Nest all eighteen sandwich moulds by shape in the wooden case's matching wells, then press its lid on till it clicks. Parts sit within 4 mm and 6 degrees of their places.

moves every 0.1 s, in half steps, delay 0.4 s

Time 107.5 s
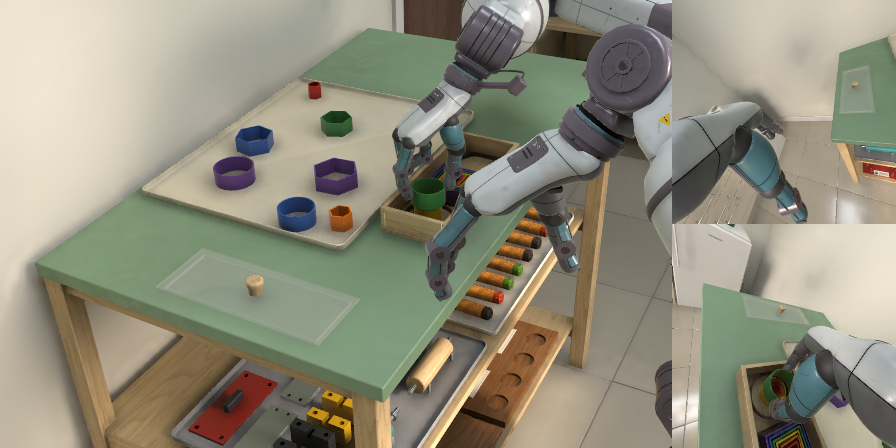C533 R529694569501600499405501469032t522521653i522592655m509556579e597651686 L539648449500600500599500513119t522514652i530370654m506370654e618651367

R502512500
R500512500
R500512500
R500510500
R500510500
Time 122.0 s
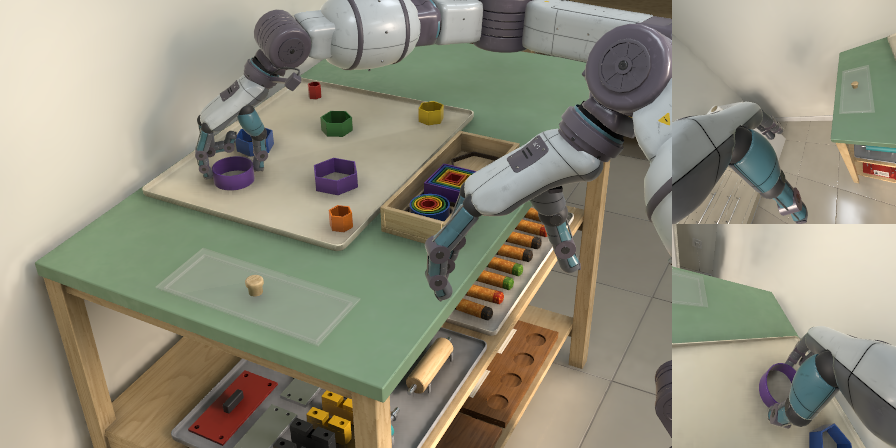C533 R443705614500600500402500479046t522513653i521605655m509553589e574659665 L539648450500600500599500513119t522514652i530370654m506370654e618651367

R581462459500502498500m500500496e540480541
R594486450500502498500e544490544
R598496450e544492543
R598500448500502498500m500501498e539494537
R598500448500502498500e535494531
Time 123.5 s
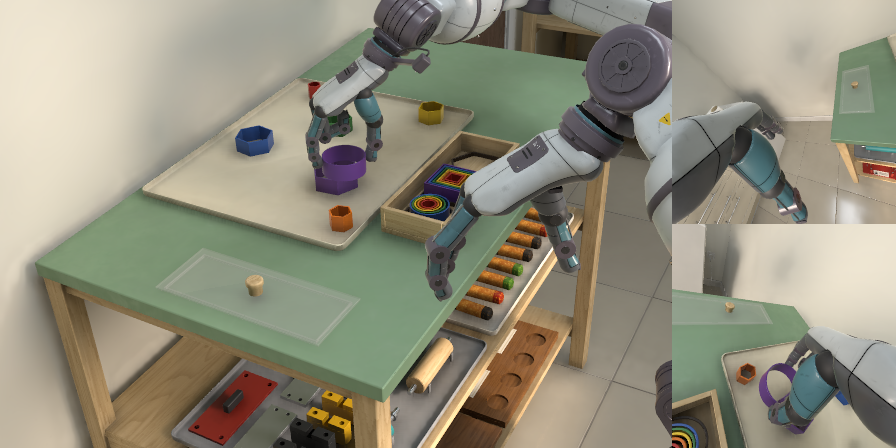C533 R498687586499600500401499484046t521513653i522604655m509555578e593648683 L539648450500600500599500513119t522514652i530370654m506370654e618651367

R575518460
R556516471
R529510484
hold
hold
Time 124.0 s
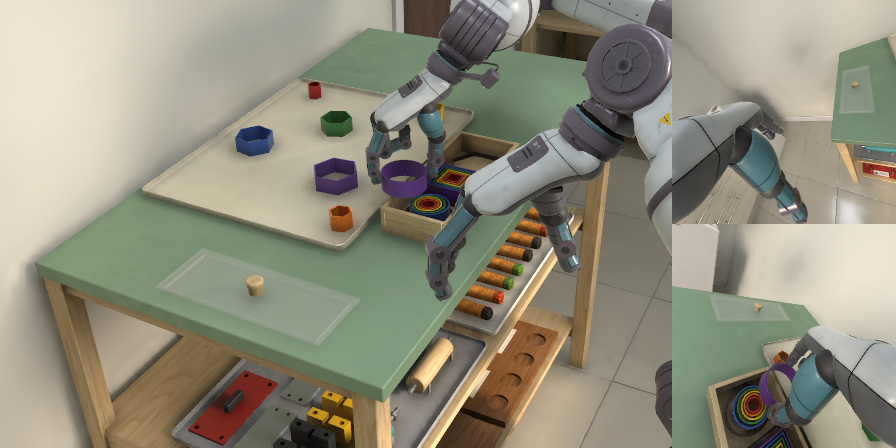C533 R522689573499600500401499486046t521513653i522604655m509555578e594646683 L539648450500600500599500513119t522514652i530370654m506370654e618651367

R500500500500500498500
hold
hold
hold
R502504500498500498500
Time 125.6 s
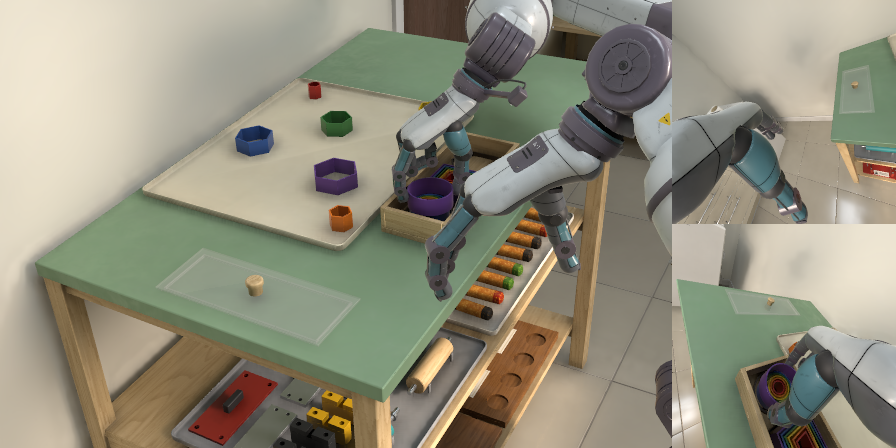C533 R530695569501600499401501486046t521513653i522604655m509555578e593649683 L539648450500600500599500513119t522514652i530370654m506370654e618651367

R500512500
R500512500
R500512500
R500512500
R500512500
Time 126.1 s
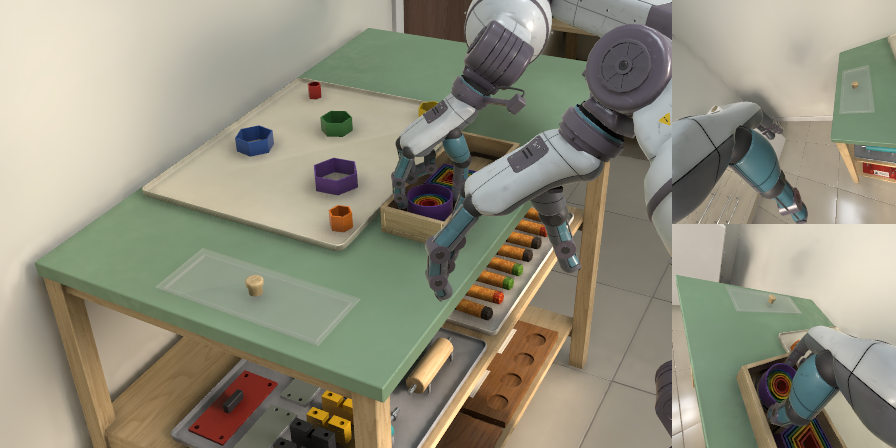C533 R530698569501600499401501486046t521513653i522604655m509555578e593650683 L539648450500600500599500513119t522514652i530370654m506370654e618651367

R500510500
hold
hold
Rt502509500
hold
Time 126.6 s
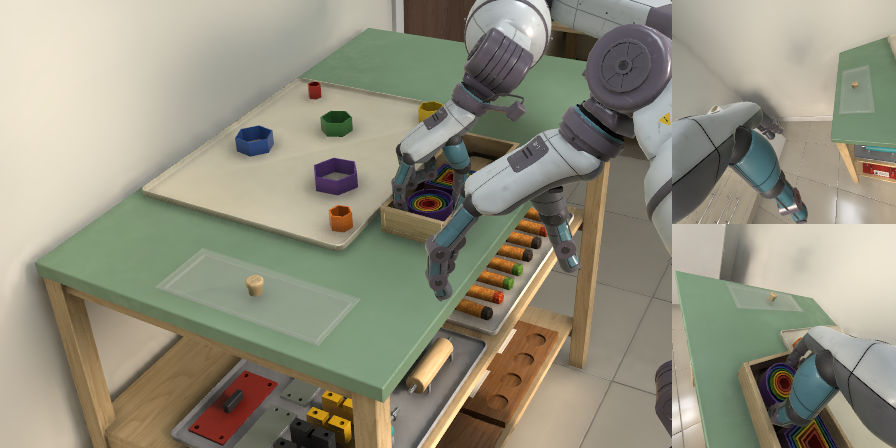C533 R530701569501600499401501486046t521514653i521604655m509555578e593652683 L539648450500600500599500513119t522514652i530370654m506370654e618651367

hold
R500500500
R500496500
R498496500
hold
R496498500
R496500500
R498502500
R500506500
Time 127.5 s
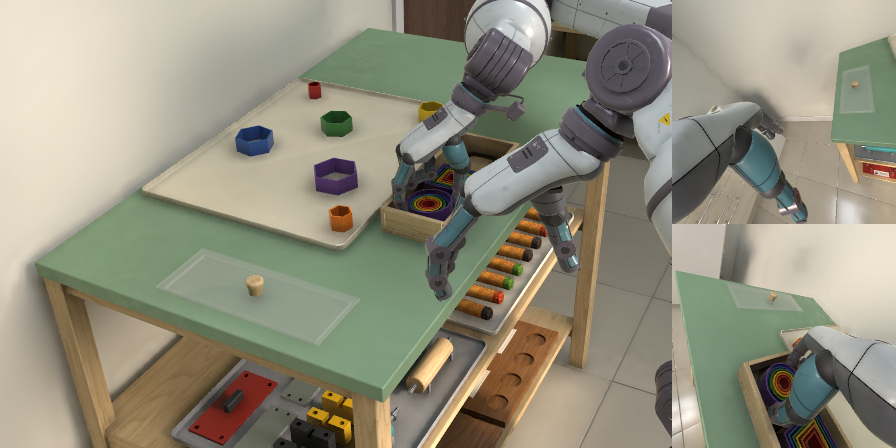C533 R530701569501600499401501486046t522514654i522604655m509555578e593652684 L539648450500600500599500513119t522514652i530370654m506370654e618651367

R500506500
R502508500
R502508500
R502508500
R502508500
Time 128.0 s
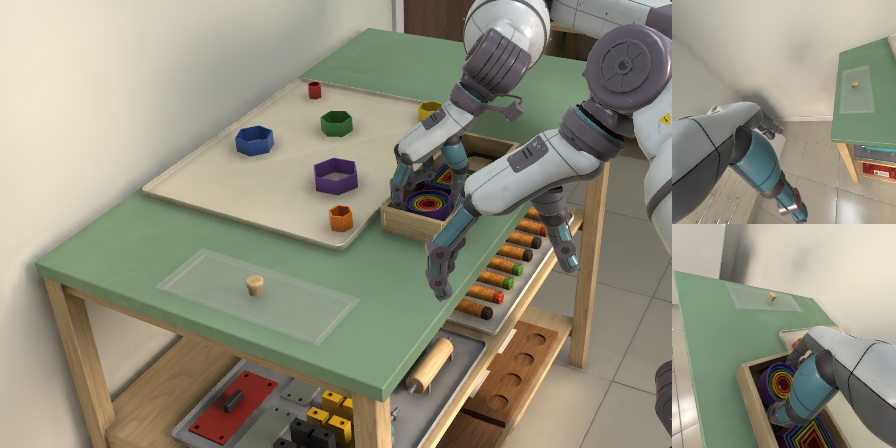C533 R529701569501600499401501486046t522514654i521604655m509555578e593652683 L539648450500600500599500513119t522514652i530370654m506370654e618651367

R502508500
hold
hold
hold
R502502500
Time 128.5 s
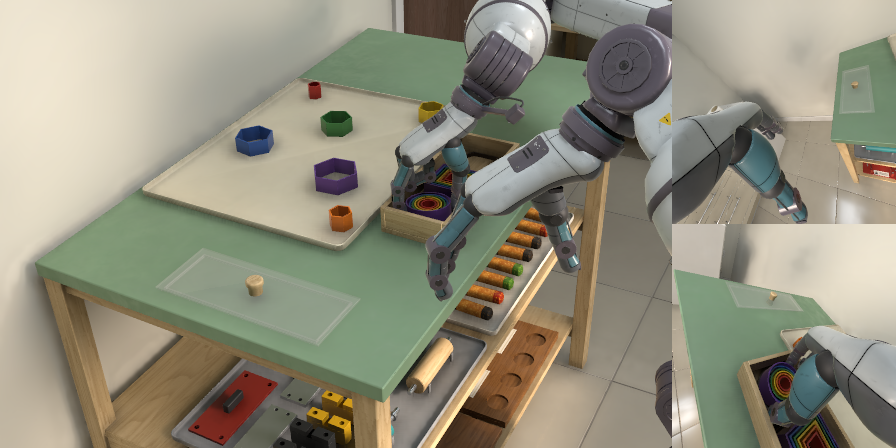C533 R530702569500600499401500486045t522514654i521604655m509555578e593653684 L539648449500600500599500513119t522514652i530370654m506370654e618651367

R500500500
R500500502
R500500504
R500500506
R500502504
R500504502
R500506500
R500506498
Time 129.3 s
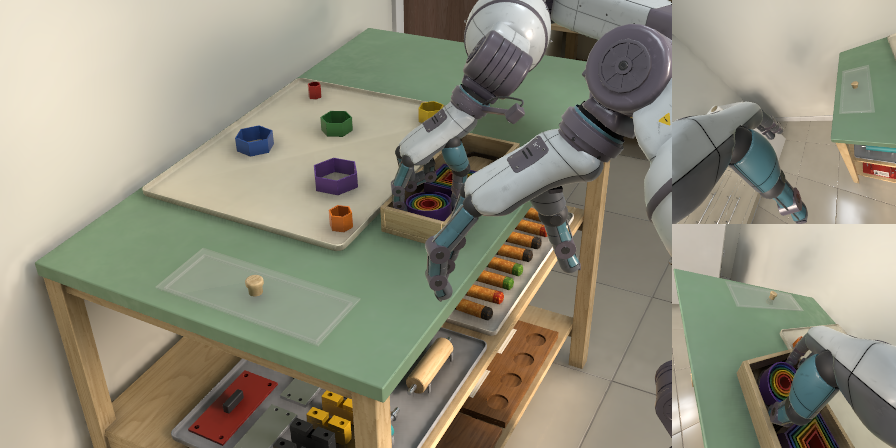C533 R530702570501600499401501486045t522514654i522604655m509555578e594653684 L539648449500600500599500513119t522514652i530370654m506370654e618651367

R500506498e500498502
R500506498t499508499i501490500e500498502
R502504498e500500502
R502506496e498500500
hold
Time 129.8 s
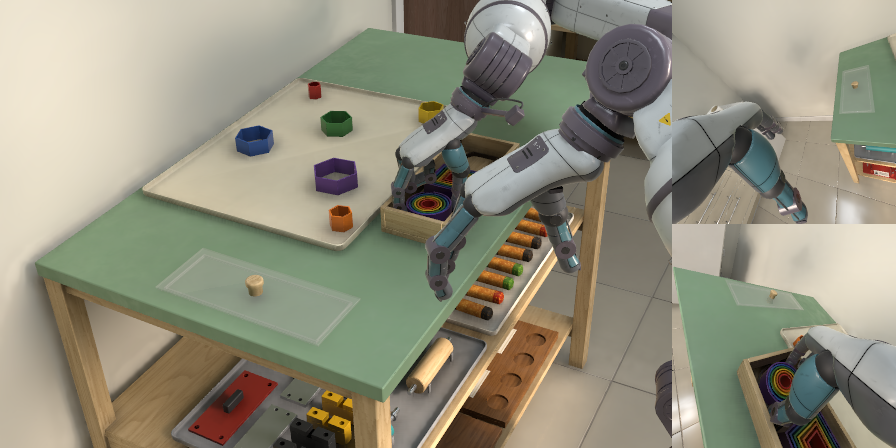C533 R530703570501600499401501486045t522514654i522604655m509555578e594654684 L539648449500600500599500513119t522514652i530370654m506370654e618651367

hold
hold
Rt501504500i500495500
Rt500499500i500499500
R502504500i500501500
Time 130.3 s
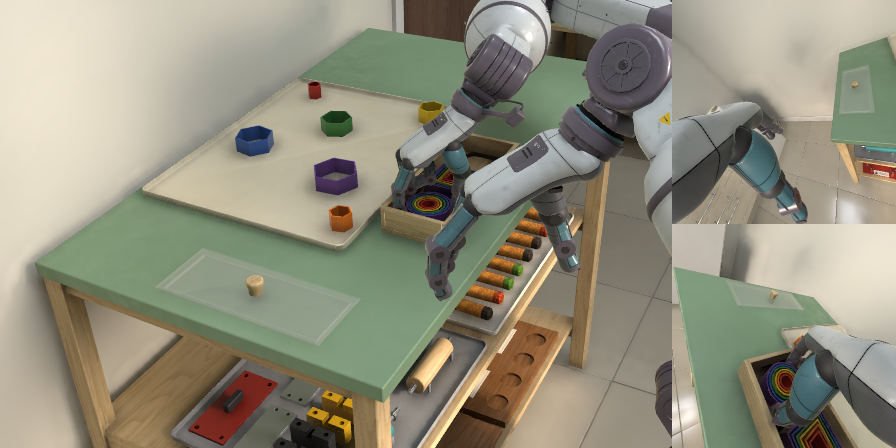C533 R530703569501600499401501486045t520514653i522604655m509555578e594653684 L539648450500600500599500513119t522514652i530370654m506370654e618651367

Rt500499500
R502502500t500499500i500501500
Rt500498500
R502498500t501493500i500504500m500500501
R502492500t502490500i501505500m500499507
R502474500t503489500m500498509
R500452502t503501500i500498500m500499512
R494432521t502509500i500493500
R484428544t500511500i499490500e534466521
R472450575500498500500t500511500i500490500e555482536
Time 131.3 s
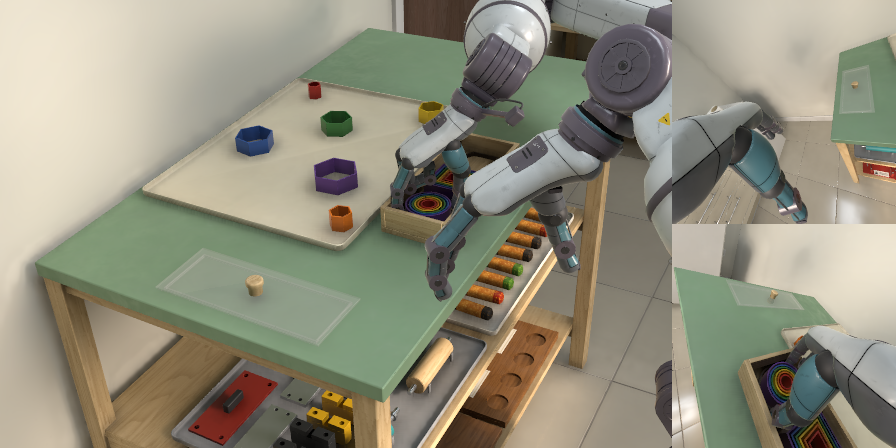C533 R530703569501600499401501486053t519509653i521610655m509555581e594653684 L539648450500600500599500513119t522514652i530370654m506370654e618651367

R464476597t500510500i500490500e570500546
R459500610500498500500t500509500i501489500e572514544
R457504610500498500500t500503500i500494500
R459504608500498500500t500501499i500496499m500500499
R459504608500498500500t500499500i500499500m500501500
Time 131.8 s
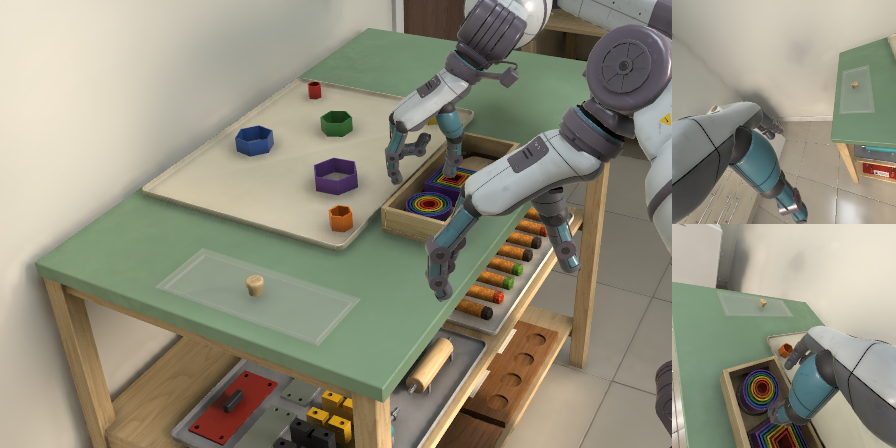C533 R527689577501600499401500486040t522517653i521601655m509554593e600646687 L539648449500600500599500513119t522514652i530370654m506370654e618651367

R459504608500498502500t500502500i500497500e552512524
R459506608500498502500t500504500e550508522
R459506610500498502500t500502500e542508517
R459506610500498500500t500506499i501495499m500500498e533510513
R459504610502498500500t500501500i500499500m499500500e525510510
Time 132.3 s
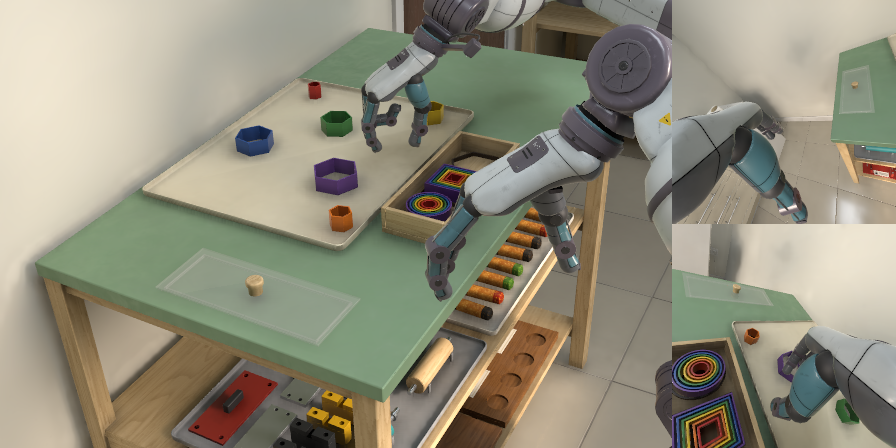C533 R516689605501600499401501483028t522524653i522591654m509554592e616651697 L539648449500600500599500513119t522514652i530370654m506370654e618651367

R459504606502498502500t500502500i500498500e519506506
R459504608502498502500t500499501i500502501e514504505
R459504608500498502500m500500501
R459506608500498500500
R459506608
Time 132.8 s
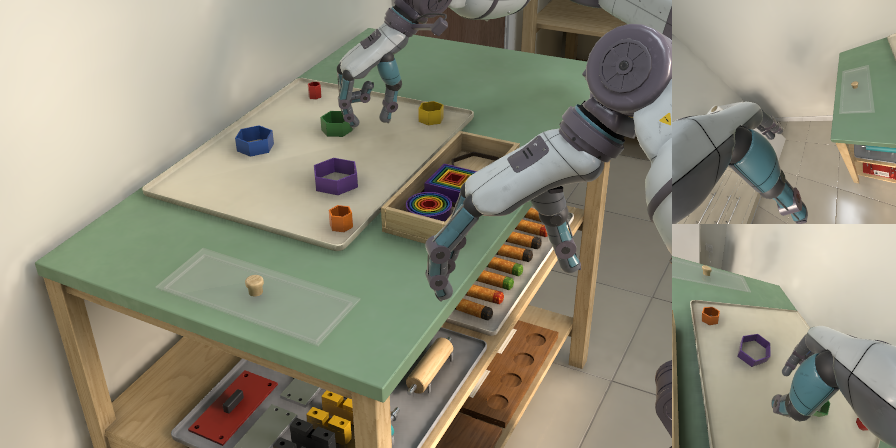C533 R506691632501600499402501481021t522529653i523587654m509555591e626653701 L539648450500600500599500513119t522514652i530370654m506370654e618651367

R459506608502498502500
R459506608502498502500e486502495
R459506608502498502500e481500494
R459506608e471498490
R459514606502498502500
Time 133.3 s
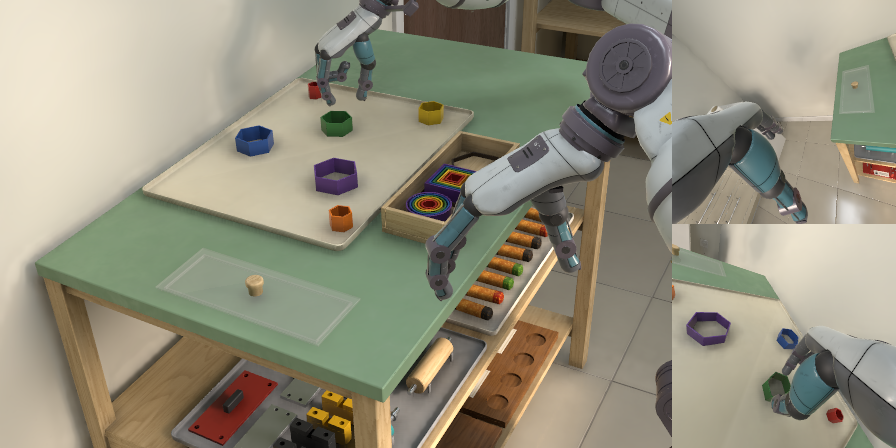C533 R495692660501600499402501479023t522528654i523589655m508554593e627655701 L539648450500600500599500513119t522514652i530370654m506370654e619651367

R460516602
R469518583
R477512560
R489506531502500500500
hold
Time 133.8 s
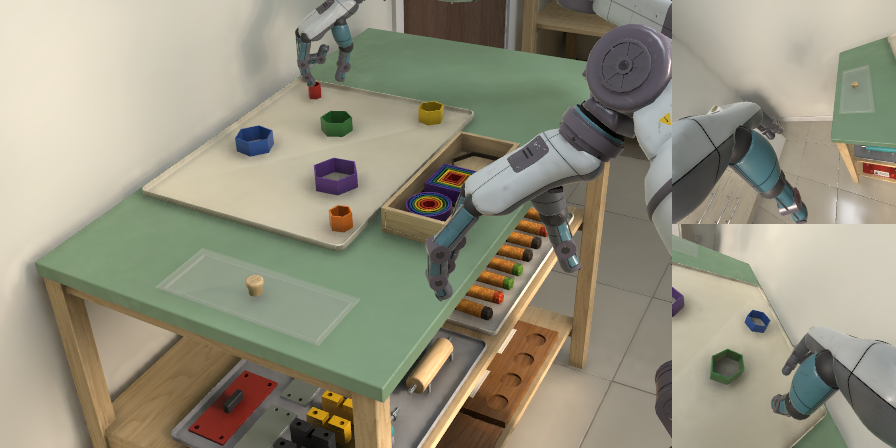C533 R485694687500600500403500477023t522528654i523589655m508554593e621656699 L539648449500600500599500513119t522514652i530370654m506370654e618651367

R500498500
hold
hold
R496516496500504500500
R494530495500508500500t500503500i500497500
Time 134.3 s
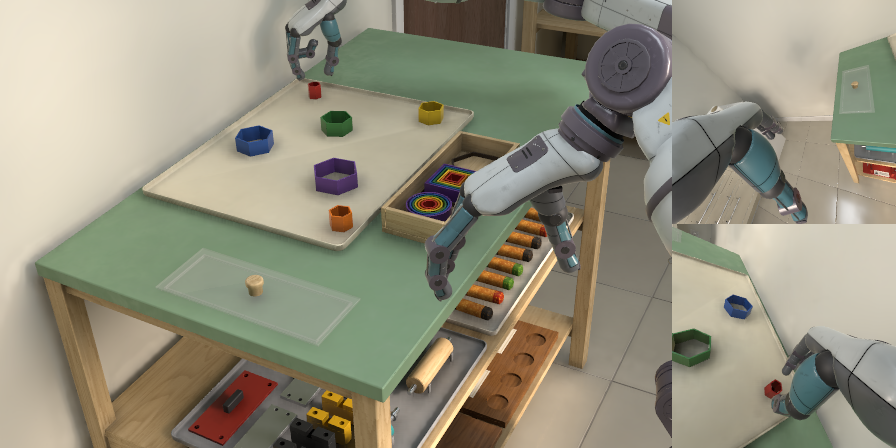C533 R480696701500600500403500476023t522528654i523589655m508554593e615658697 L539648450500600500599500513119t522514652i530370654m506370654e618651367

R496542494t500507500i500494500e502508502
R498536498i500494500
R500524500t499506500i500494500
Rt500505500i501494500
Rt500505500i501494500
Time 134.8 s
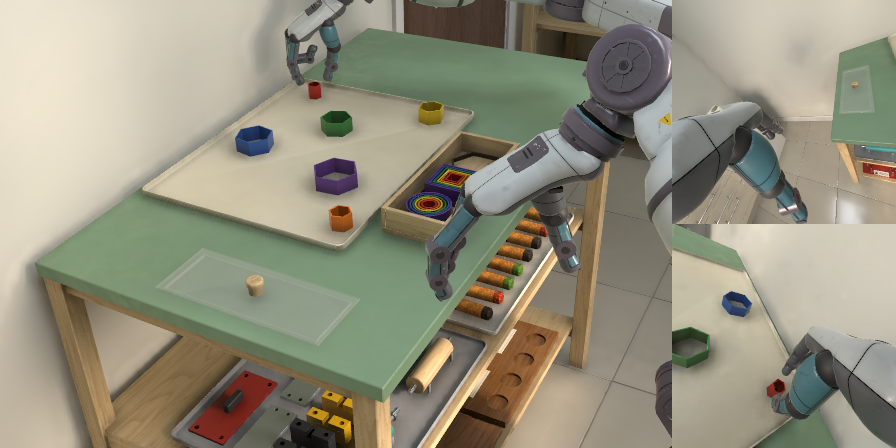C533 R479700700500600500402500480021t522529654i523587655m508554593e615659697 L539648449500600500599500513119t522514652i530370654m506370654e618651367

Rt500501499i500498499
Rt500505498i500495498m500500499
Rt501509498i501492498m500499496
Rt501511498i501491498
R500496500m500500496
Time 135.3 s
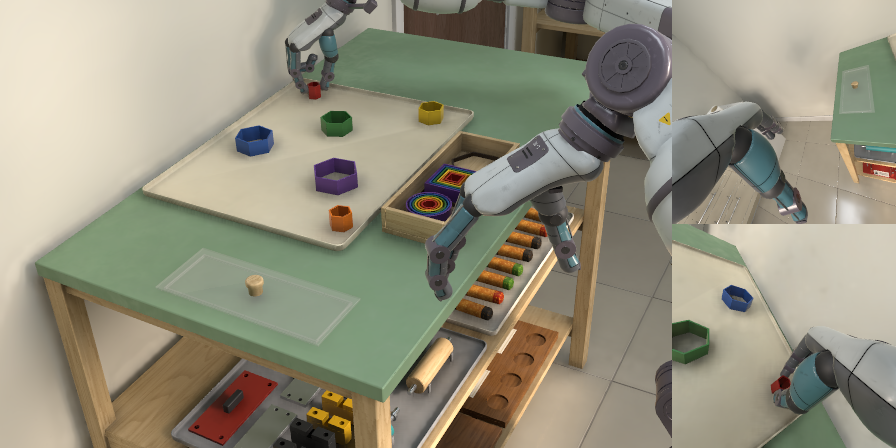C533 R479704700500600500402500480010t521536654i523580656m508555593e615660697 L539648450500600500599500513119t522514652i530370654m506370654e618651367

R502476500i502490497m500500496
R504452498m500500496
R513428485500494500500m500500496
R526420470500488500500
R545438444500482500500t501510497i501491498m500500496e537476515
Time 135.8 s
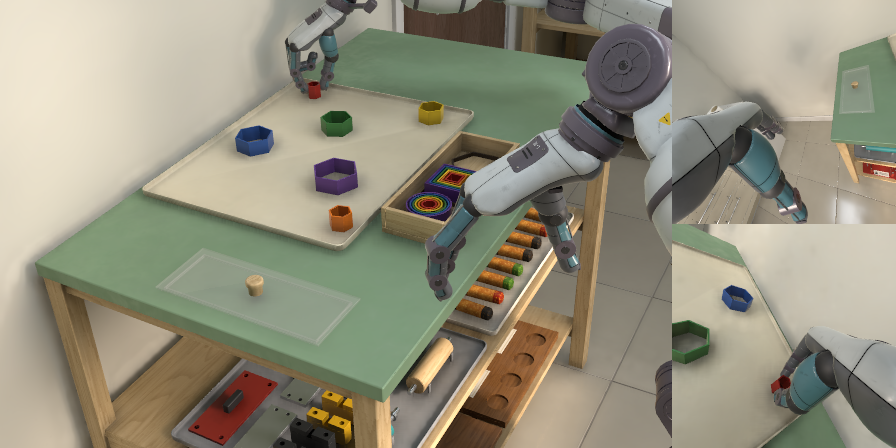C533 R479704700500600500402500480008t521538653i523579655m508554588e615660697 L539648450500600500599500513119t522514652i530370654m506370654e618651367

R564466424500478500500
R575488411500474498500m500500496
R577496409498474498500
R575502409498474498500t501509498i501490497m500501498
R575504409498474498500e553502516
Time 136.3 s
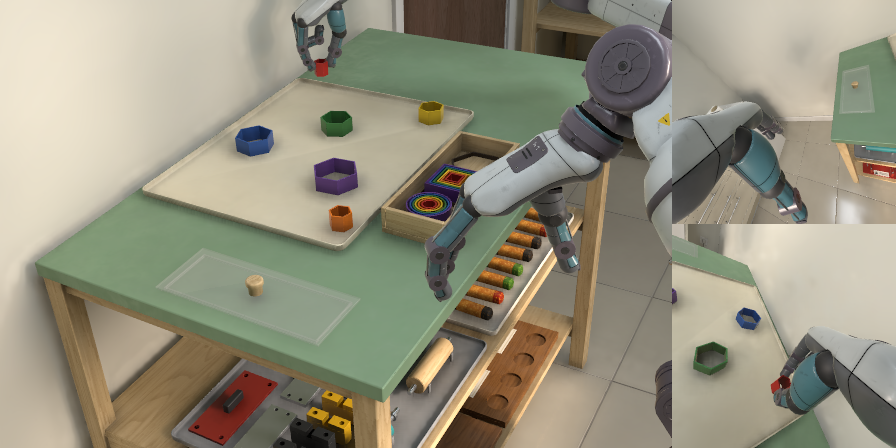C533 R486688692500600501404500471008t521538653i524579655m508554582e619655698 L539648449500600500599500513119t522514652i530370654m506370654e618651367

R577502407498474498500
R577500407498474498500
R577502407498474498500
R575504409498474498500
R575502409498474498500e529500506
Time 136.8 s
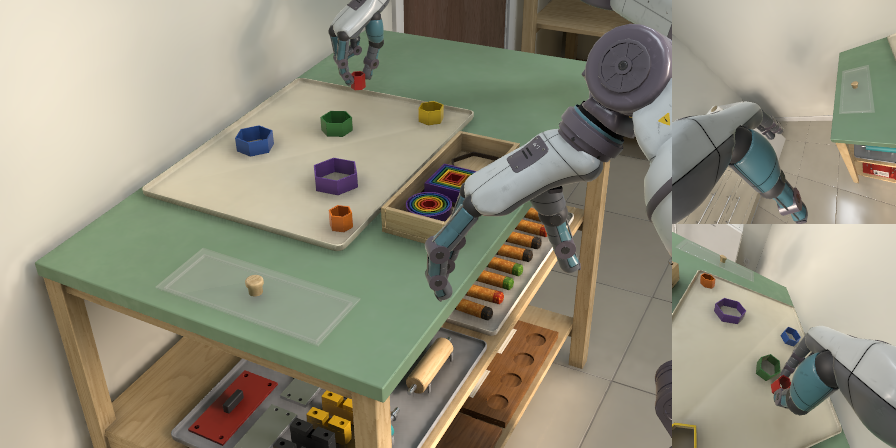C533 R505687669499600501413500451009t521538653i523579655m508555579e633656703 L539648450500600500599500513119t522514652i530370654m506370654e618651367

R577500409498476498500e526492504
R577500407498476498500
R577500407498474498500
R577506409498474496500
R575508409498474496500
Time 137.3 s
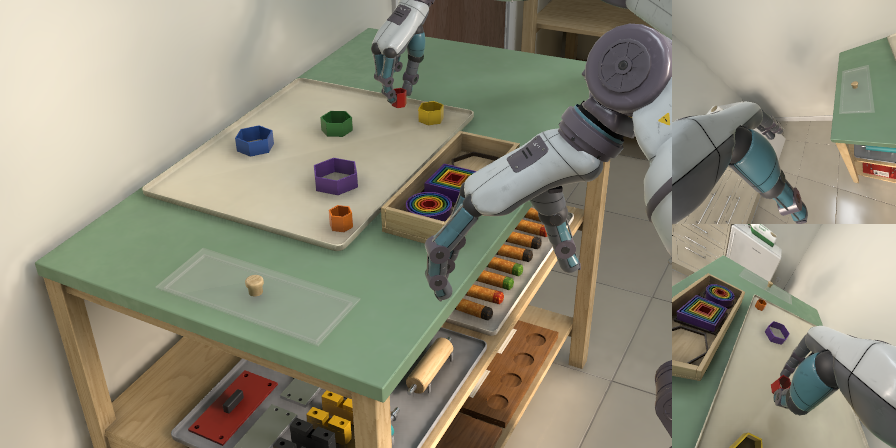C533 R524687646499600501426500433009t521537653i523579655m508555579e643657706 L539648450500600500599500513119t522514652i530370654m506370654e618651367

R573512410498478498500
R571516414498482498500e506500501
R560518429e508494501
R544516448e506500501
R524510472e502504500
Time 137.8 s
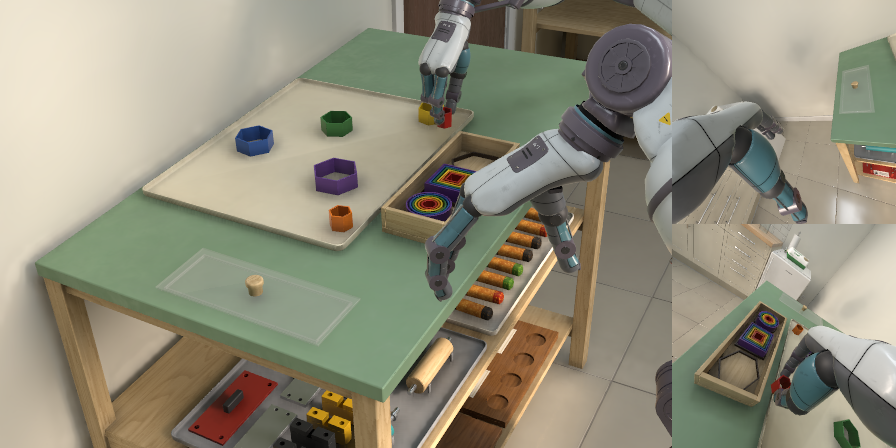C533 R543688623500600501442500419009t521537653i523579655m508555579e648656707 L539648450500600500599500513119t522514652i530370654m506370654e619651367

R507506489e502502502
R500502498
hold
hold
R500500500
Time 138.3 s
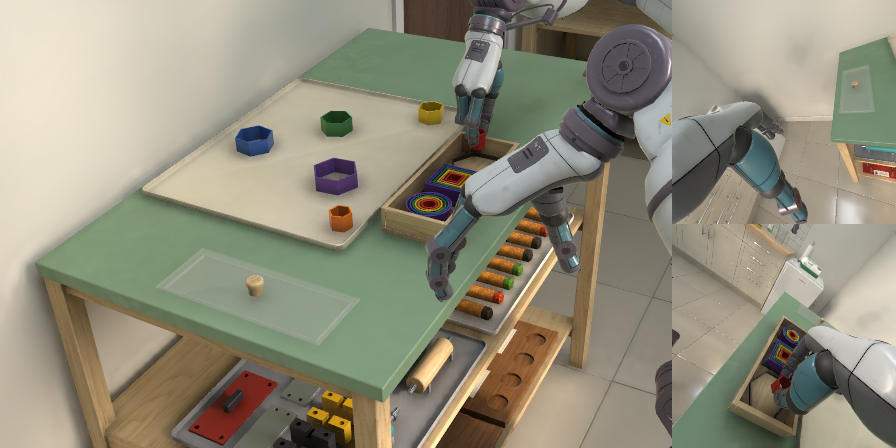C533 R555691610500600500447500415009t521537653i523579655m508555579e649657707 L539648449500600500599500513119t522514652i530370654m506370654e618651367

R498504498498502500500
R498508498
R500510498
R500510500
R500510500
R500512500
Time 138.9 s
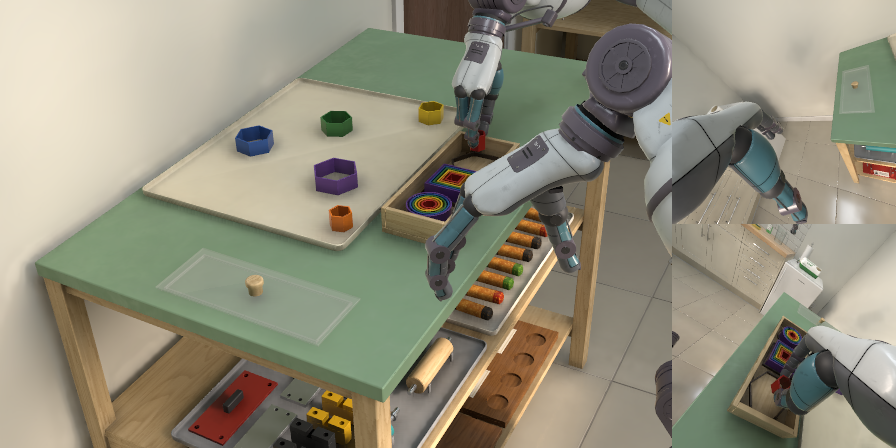C533 R555692609500600499446500416009t521537653i523579655m508555579e649656707 L539648450500600500599500513119t522514652i530370654m506370654e618651367

R500512500
R500512500
R500510500
R500510500
R500510500
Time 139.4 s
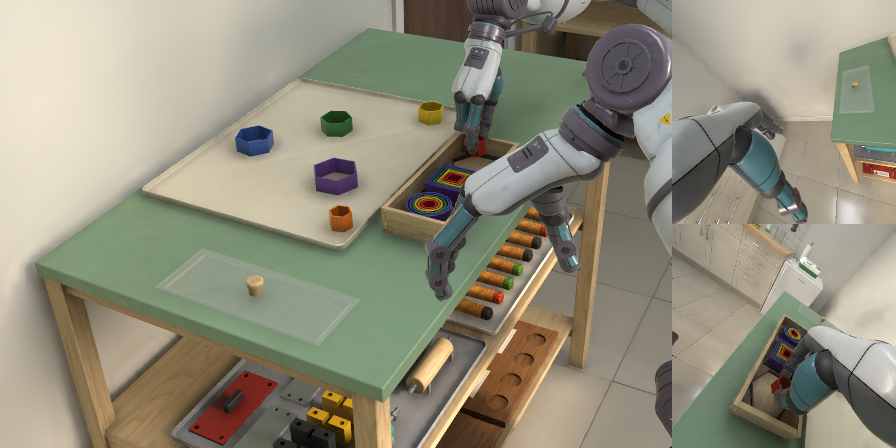C533 R555695609500600499446499416009t521537653i523579655m508555579e650657707 L539648450500600500599500513119t522514652i530370654m506370654e618651367

R500512500
R500512500
R500512500
R500510500
R500510500
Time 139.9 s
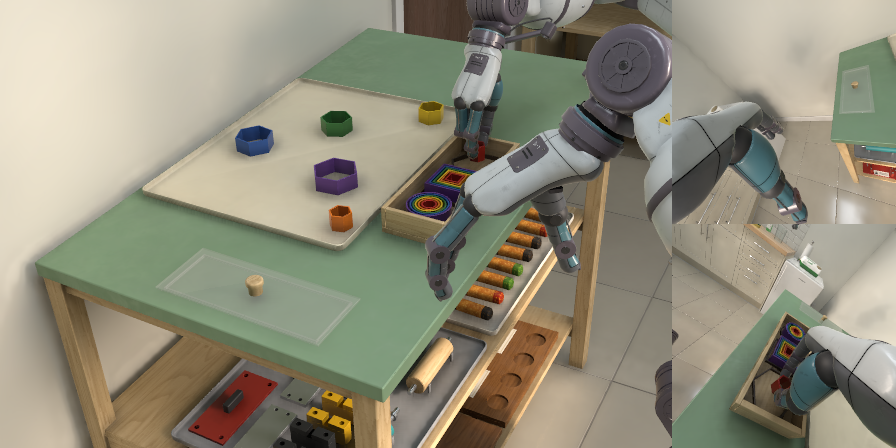C533 R555697609500600499446499416009t521537653i523579655m508555579e650658707 L539648450500600500599500513119t522514652i530370654m506370654e618651367

R500510500
R500512500t502510498i501491498m500501500
R500510500
R500508500
hold
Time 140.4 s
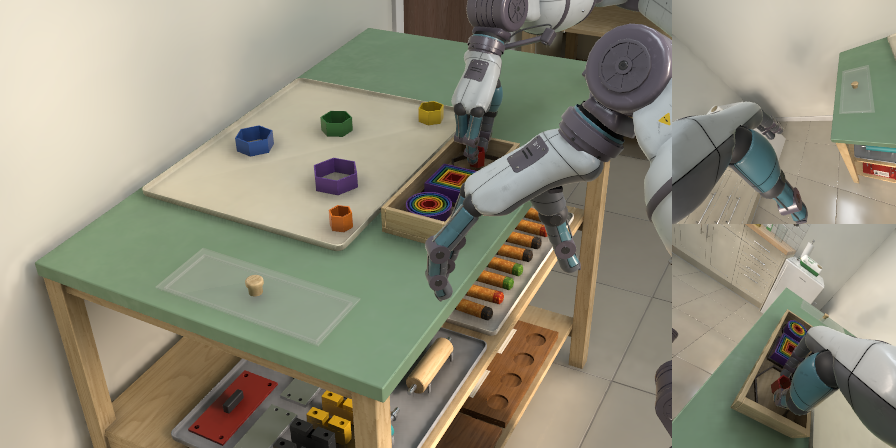C533 R555700609500600499446499416009t521537653i523579655m508555579e650659707 L539648450500600500599500513119t522514652i530370654m506370654e618651367

R500502500
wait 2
R500502500t501505499i501495499
Rt500499500i500499500
Ri500501500
hold
Rt500499500i500501500
Ri500501500
R500496500t500495500i499505500m500500501
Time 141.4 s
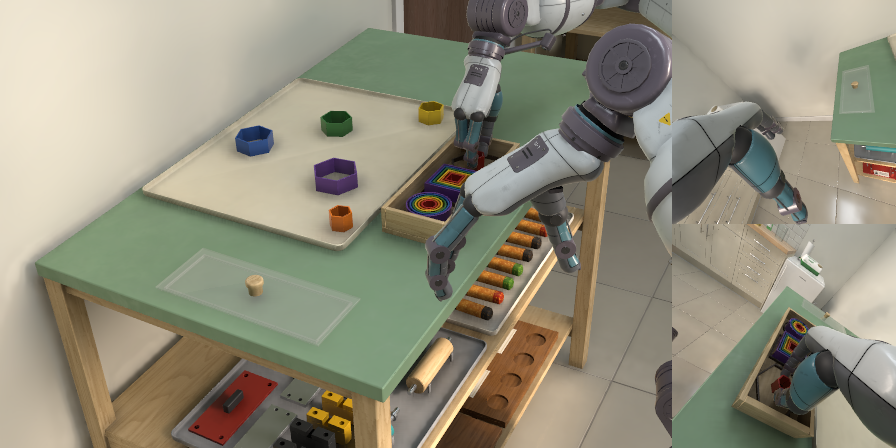C533 R555702609500600499446499416011t522537654i523580655m508556578e651660707 L539648449500600500599500513119t522514652i530370654m506370654e618651367

R500486500t500494500m500501504
R500470500t500496500m500500507
R498454498t500500499i500499500m500499506
R485438489500498500500t500498500i500501500m500496507
R466432479500494500500t500494500i500505500m500499506e443476491
R441454463500490498500t500492500i499508499m500500506
R420480451500488500500t500494500m500500503
